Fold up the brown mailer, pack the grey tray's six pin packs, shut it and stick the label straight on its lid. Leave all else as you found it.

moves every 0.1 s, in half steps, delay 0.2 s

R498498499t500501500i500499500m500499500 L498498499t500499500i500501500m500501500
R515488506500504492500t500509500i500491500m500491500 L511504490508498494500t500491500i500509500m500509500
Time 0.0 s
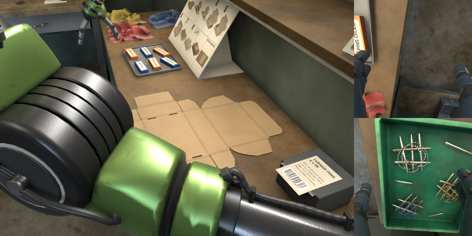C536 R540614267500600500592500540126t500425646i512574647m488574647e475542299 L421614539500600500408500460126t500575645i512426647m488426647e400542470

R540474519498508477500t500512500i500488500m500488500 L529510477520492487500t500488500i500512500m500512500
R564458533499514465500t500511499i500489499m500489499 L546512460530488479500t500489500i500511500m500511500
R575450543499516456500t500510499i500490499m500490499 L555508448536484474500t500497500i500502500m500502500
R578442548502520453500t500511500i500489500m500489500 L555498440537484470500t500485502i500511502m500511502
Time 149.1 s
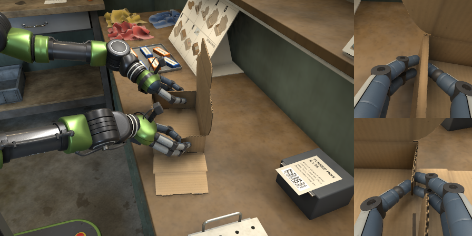C536 R504631396586551506511492401000t500492645i512509647m488506646e395569326 L504627450582556512514500401005t500524645i512502646m488500646e376570441

L512520503i500503499
L512522503i500502499
hold
L506514502
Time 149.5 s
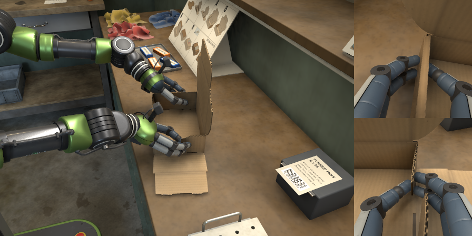C536 R504631396586551505510492401000t500492645i512509647m488506646e396569326 L505629450579561511514500401005t500524645i512502645m488501645e379570442

hold
hold
hold
hold
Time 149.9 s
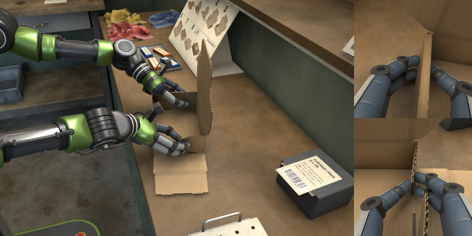C536 R504631396586551505510492401000t500492645i512509647m488506646e396569326 L506630451579561511514500401005t500524645i512502645m488501645e380570442

L502510501500500500500t500491497i500503499
L502516501501500498500m500503499
L500520500502500494500
L496524499503500490500
L494526498503500488500i500504498m500504498
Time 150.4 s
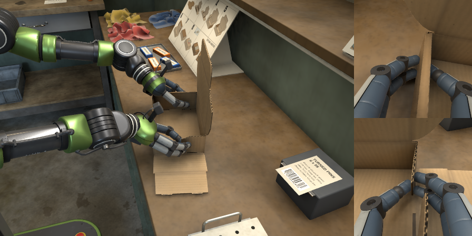C536 R504631396586551505510492401000t500492645i512509647m488506646e396569326 L507631450579560511514500401005t500523644i512502646m488501645e381570442

L492530498503498488500i500506498
L492534498504498486500
L490536497
hold
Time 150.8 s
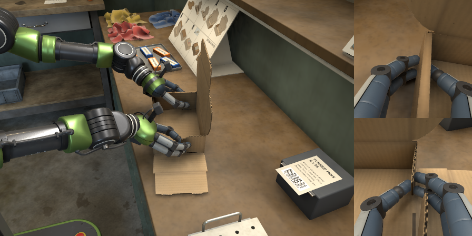C536 R504631396586551504510492401000t500492645i512509647m488506646e396569326 L507631450581558512514500401005t500524644i512502646m488501645e381570442

hold
hold
hold
L489540495501500490500t500490498i500506496m500505498
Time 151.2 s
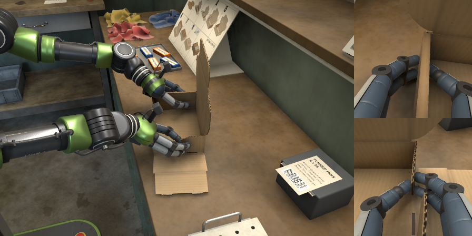C536 R504631396586551504510492401000t500492645i512509647m488506646e396569326 L507631451582556513513504401005t500524644i512502646m488502645e381570442

L489542495506504491500t500489497i500507495m500505497
L489544495515506491500m500505497
L489544495518508494500t500489497i500508496
L488546497520508495500
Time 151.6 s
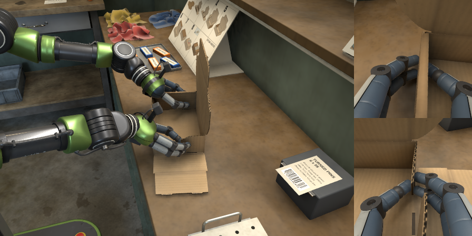C536 R504631396586551505510492401000t500492645i512509647m488506646e396569326 L507630450582556513510509401005t500524644i512502646m488502645e380570442

L488548497518508494500
L488546497512504493500
hold
hold
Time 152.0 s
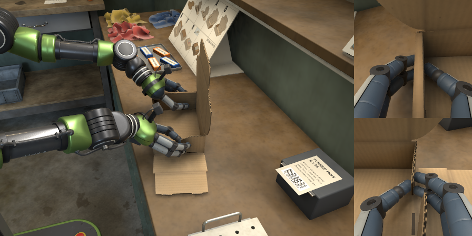C536 R504631396586551505510492401000t500492645i512509647m488506646e396569326 L507630450582555516503523403005t500523644i512500647m488503644e381570442

hold
hold
Rt500512494i500486493m500492496 L492532498496498493500t500487496i500513494m500506497
Rt500518491i500482491m500488494 L498520499497498495500t500482493i500516491m500509495
Rt500519490i500481490 L502508501499500496500t500481493i500517491m500510495
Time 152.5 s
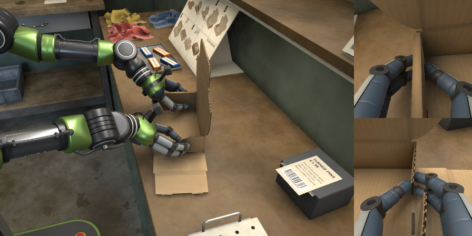C536 R504631396586551504510492401000t500492645i512509647m488506646e396569327 L507631450582555517502526404005t500524644i512499647m488503644e381570442

Rm500488494 L504498501506504493500
R499506504499492496500 L501496502508502494500
R501506504499490496500 L498498501505496495500
R505506503499484496500 L491498504503488495500m500509495
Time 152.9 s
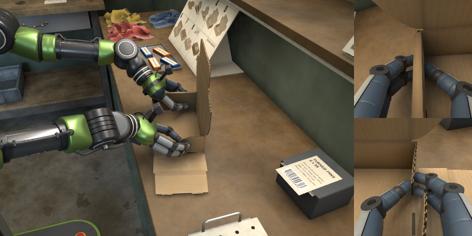C536 R504631396585552505511492401000t500492645i512509647m488506646e395569326 L507631450581557516502525403004t500523644i512500647m488504644e381570442

R512506503499480496500 L485498502503482495500
R515506504499474496500 L481500503503478495500
R519506505499472496500 L477500500503476497500
R519506505499472496500 L477500500503476497500
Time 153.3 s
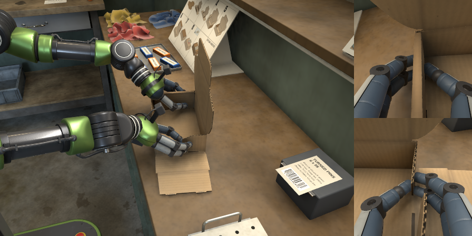C536 R505631396585552510517492402000t500492645i512509647m488505646e395569327 L505630451580556522508526404004t500523644i512500647m488504644e379570441

R519504505499474496500 L480500499501478496500
R514506504499478496500 L484500498501482496500
R510506503499482496500 L488502499501486496500
L490506497
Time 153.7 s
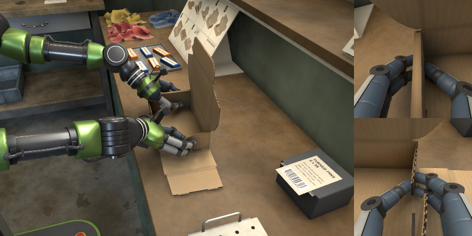C536 R508631397583552521529492405000t500492645i512509647m488505646e397569329 L502630451576556532520526406004t500523644i512500647m488504644e374570440

L492512498502494494500
L493518496500496492500
L493522496
L493524496
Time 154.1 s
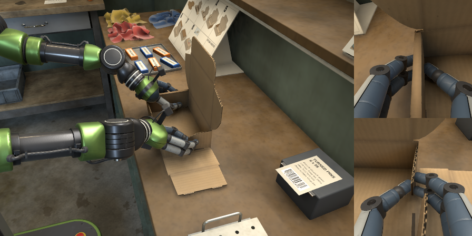C536 R509631398582552525533492406000t500492645i512509647m488505646e398570330 L500630451575556535524525406004t500523644i512500647m488504644e372570440

hold
hold
hold
R502500501500500500500
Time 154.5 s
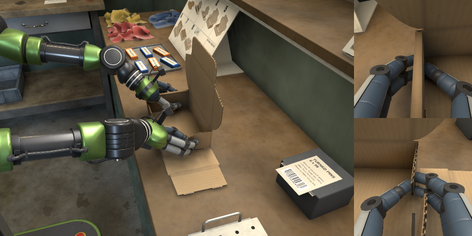C536 R509631398582552524533492406000t500492645i512509647m488505646e398569331 L500631451575557534525524406004t500523644i512500647m488504644e372570440

hold
hold
hold
R502500501500500500500
hold
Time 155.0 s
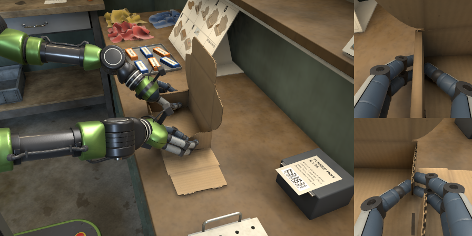C536 R509631398582553524532492406000t500492645i512509647m488505646e398570331 L500631451575557534525524406004t500523644i512500647m488503644e372570440

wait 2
Rt500518491i500482491
Rt500509496i500491496m500495497
Rt500499500i500500501m500501500
Rt500498500i500501500m500501500
Rt500497500i500502500m500502500
Rt500497500i500504499m500504500
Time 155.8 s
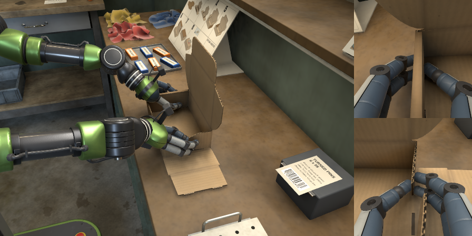C536 R509631398582553523532492406000t500492645i512509647m488507646e398570331 L500631451575557534525524406004t500523644i512500647m488503644e372570440

Rt500491500i500509499m500510500
Rt500483500i500514500m500516501
Rt500482500
R500502500t500485499i500507500
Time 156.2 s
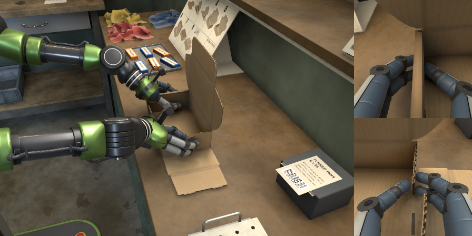C536 R509631398582553523532492406009t500486645i512514646m488511646e398570331 L500631451575557534525524406004t500523644i512500647m488503644e372570440

Rt500491499m500504500
R500488500499494498500
R502464501498492501500t500499500
R501444496501494513500t500502501
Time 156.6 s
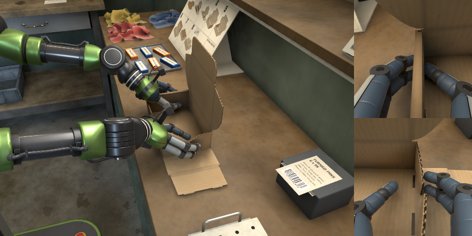C536 R509631398582553523532492406040t500467645i512525646m488524647e398570331 L500631451575557534525524406004t500523644i512500647m488503644e372570440

R501434488505498526500t500506501
R498438477509500537500t500507501
R498446468511500542500
R499454465513500545500t500503500
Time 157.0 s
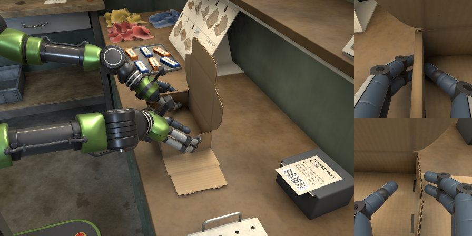C536 R509624397578557526536494407040t500468645i512525646m488525647e397569330 L500631451575557534525524406004t500523644i512500647m488503644e372570440

R500458463515502545500
R503464459515502545500
R506470456515502545500
R513484450517504546500
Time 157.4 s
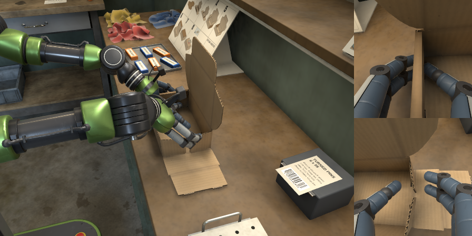C536 R508616392563571531535509407035t500473645i512525646m488525647e398570332 L500631451575557534525524406004t500523644i512500647m488503644e372570440

R522496442517504546500
R528508433517506544500
R532518428517506544500
R534522426517508544500
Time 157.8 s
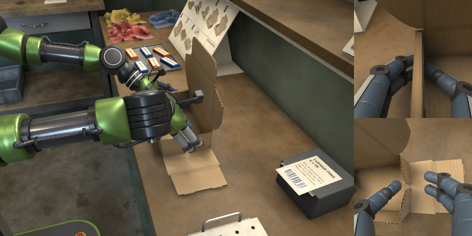C536 R509613385544582537529526408034t500474645i512525646m488525647e405570335 L500631451575557534525524406004t500523644i512500647m488503644e372570440

R537524425519508544500
R536528427517510544500
R536534427517510544500
R533552432513512543500
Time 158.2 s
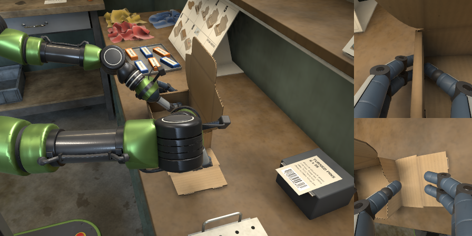C536 R514616374525586544518541410034t500474645i512525646m488525647e417569335 L500631451575557534525524406004t500523644i512500647m488503644e372570440

R527570439510516540500
R518568455506516531500
R509546473
hold
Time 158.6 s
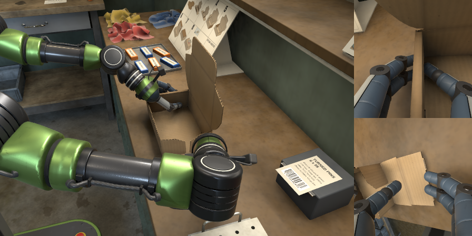C536 R519624363508586551501551414034t500474645i512525646m488525647e432567331 L500631451575557534525524406004t500523644i512500647m488503644e372570440

hold
hold
hold
hold
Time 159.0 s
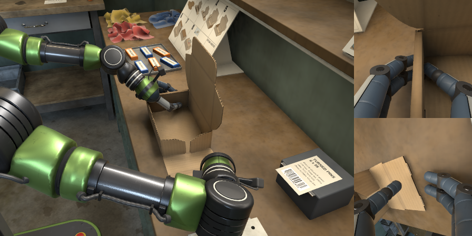C536 R520629359504585552493552415034t500474645i512525646m488525647e436565330 L500631451575557534525524406004t500523644i512500647m488503644e372570440

hold
R499502502
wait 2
R501500502
hold
R499500502
hold
Rt500497500i500499500
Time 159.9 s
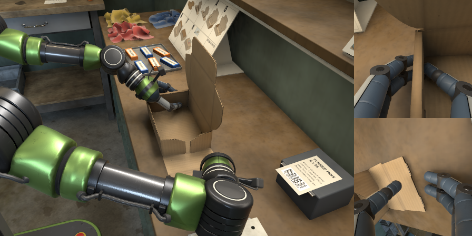C536 R520630360504586552493552415034t500474645i512525646m488525647e436565330 L500631451575557534525524406004t500523644i512500647m488503644e372570440

Rt500478500i500489501m500489501
hold
Ri500488500m500488500
Ri500490499m500490499
hold
